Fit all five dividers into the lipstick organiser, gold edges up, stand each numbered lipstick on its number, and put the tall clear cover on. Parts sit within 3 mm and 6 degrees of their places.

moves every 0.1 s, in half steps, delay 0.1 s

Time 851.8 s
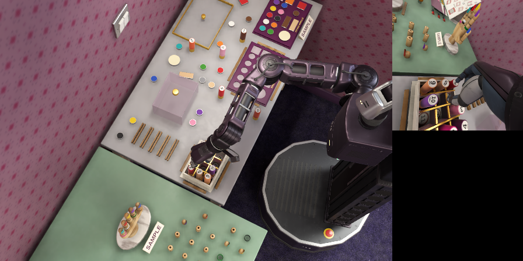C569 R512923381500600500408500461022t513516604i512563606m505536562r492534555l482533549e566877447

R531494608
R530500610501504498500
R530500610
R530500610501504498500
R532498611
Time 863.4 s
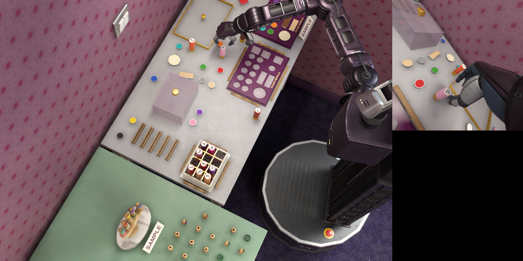C569 R533925500500600500401499512023t513515604i512564605m505537563r492534555l482533550e622876511

R500544497
R501538498t500505500i500495500
R501526498500500500500
R502516497i500495500e497498500
Rt500504500i500495500
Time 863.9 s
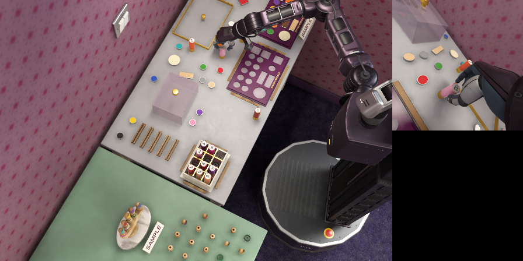C569 R533934500500600500401500512018t513518604i512561605m505537563r492534555l482533550e621879511

R500500497i500495500
Rt500504500i500495500
Rt500504500i501494500
Rt500499500i500498500
R501484498t500504499i501495498m500500499
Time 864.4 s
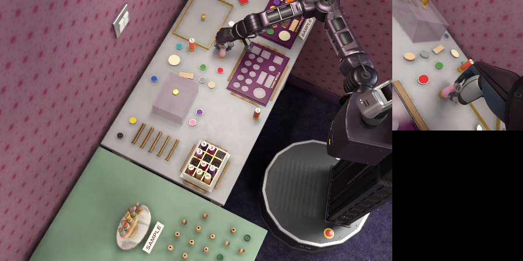C569 R533935500500600500401500512011t513522605i513555606m505537563r492534555l482533550e621879511

R501456498t501508498i501491497m500500497r500500497l500500498
R501426496i501494498
R500404490t501507499m500500497
R500402467500496497500t500506499m500500497r500500498l500500498
R498414436498492499500i500495499r500500498
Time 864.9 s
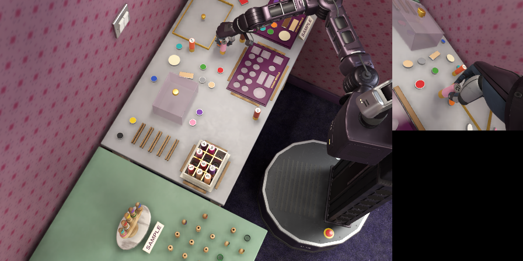C569 R533922499500600500401500512010t513522604i513554605m505537560r492534553l482533548e622875511

R497440408500490500500t500505499m500500497
R496462392500488500500i500496499r500501498l500501499
R494480385500488500500m500500499e456480482
R495492384500486500500e451482478
R496496382500486500500m500500501e451482476
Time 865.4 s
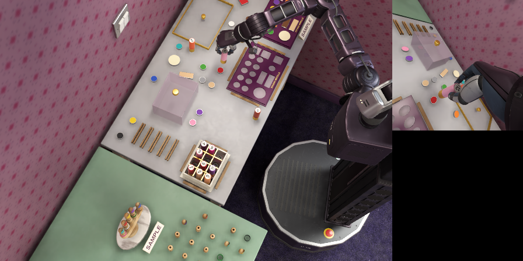C569 R532908477500600500400500503011t513522605i513554605m505537556r492535550l482533546e615869508

R496498382498486499500
R496500382498486499500r500500501
R496498382500486500500
R498500383500486500500
R496498382500486500500t501505499
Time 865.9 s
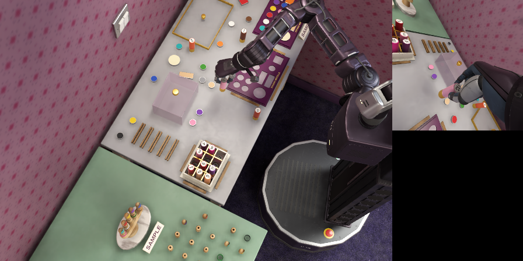C569 R531907448501600500400501491011t513522605i513554605m505537557r492535551l482534546e600866500

R496498382500488500500
R496498382500488500500
R498500383499486502500e442488431
R498500383499486502500e445484424
R498500383500486500500e451470418
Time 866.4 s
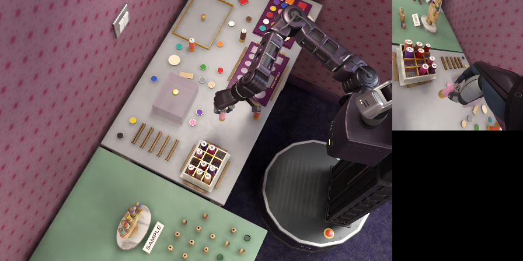C569 R530907418501600500402501479011t513522605i513554605m505537557r492535551l482534546e583863484

R495502386500488500500e456474415
R497510408499490502500e466492429
R500522437497492500500
R500522470
R501516486500498500500
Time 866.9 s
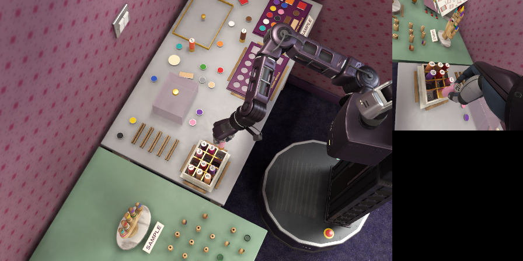C569 R529910393501600500405500470011t513522605i513554605m505537557r492535551l482534546e573860465

R500508493
hold
R502500497
hold
R501500498
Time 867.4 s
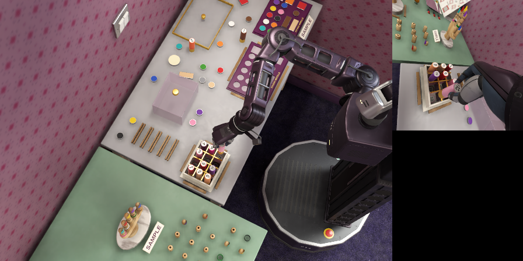C569 R529912391501600500405501469011t513522605i513554605m505537557r492535551l482534546e572861463

R501500498
hold
hold
R503522500
R504546498502500501500
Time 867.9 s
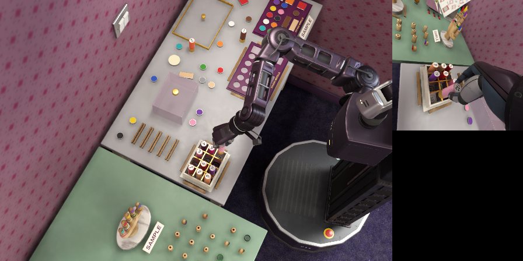C569 R529912391501600500405500469011t513522605i513554605m505537557r492535551l482534546e572861463

R502568497
R501572498
R501566498
R501552498
R501534498
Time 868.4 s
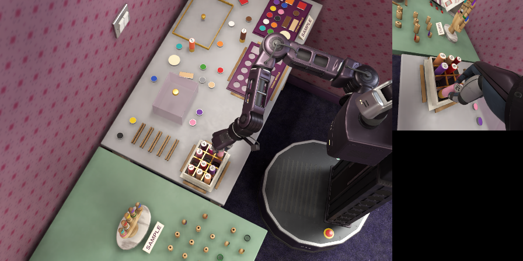C569 R529928391500600501405500469011t513522605i513554605m505537557r492535551l482534546e571870463

R501522498t500504499i501497499
Rt500501500i500499500
R501500498t500499500i500501500
Rt500496500i500503500
Rt500495500i500504500
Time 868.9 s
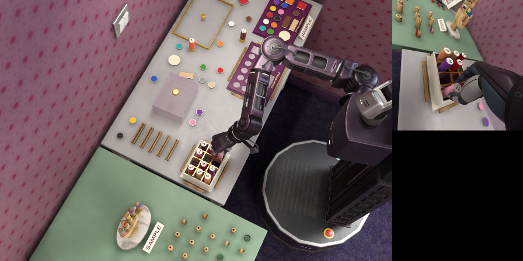C569 R529933391500600500405500469012t513522605i513555605m505537557r492535551l482534546e570874462

hold
Rt500499500i500503500m500500502r500500502l500500501
Rm500500504r500499503
R501486498l500500501
R503462500m500500503r500499502l500500501
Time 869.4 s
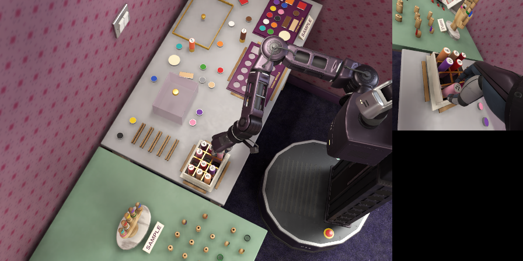C569 R529933391500600500405500469018t513518605i513560605m505537560r492534553l482534547e570874462

R515448514500494500500t500497500i500503500r500500502l500500501
R536448539500486500500l500500501
R554462561500478500500i500503500m500500501l501499503
R565480574500474500500
R567494578500472500500l500500501
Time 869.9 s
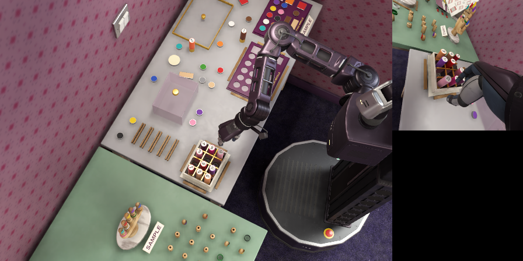C569 R537922400500600500409500459022t513516605i513563605m505537562r492534555l482533549e575867472

R568500579500470500500
R568500579501470498500e581496588
R570500577501470498500l500500501e589496582
R568502576501472498500e595502576
R566502575501472498500e600506567
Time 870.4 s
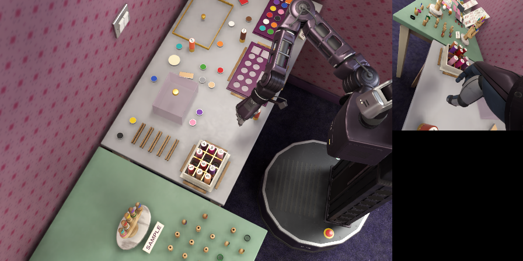C569 R553922421499600500422499437023t513515605i513564605m505537562r492534555l482533550e594866495

R555506564500476497500e587508550
R539514542498484499500
R520516523500492500500
R510514510501496498500
R505508504501498498500
